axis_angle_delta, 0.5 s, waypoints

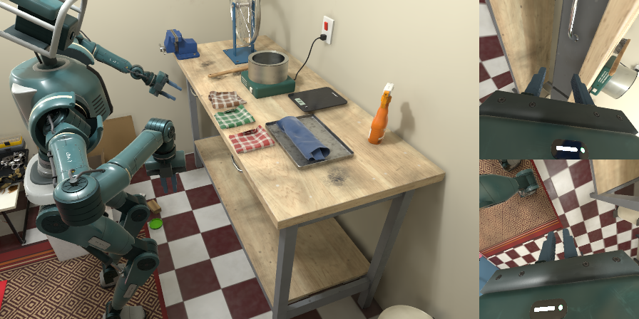R 283 -314 922, 0 0 -100, 98 -18 0, 16. L 456 464 837, 79 -19 -59, 59 -7 81, 50. Base. Camera 214 -1145 1647, 26 75 -61, 94 -34 -1

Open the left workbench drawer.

left position: -0.4 3.3 -3.0; rotation: -0.03 -0.86 0.51 17.3
base: 0.0 0.0 0.0
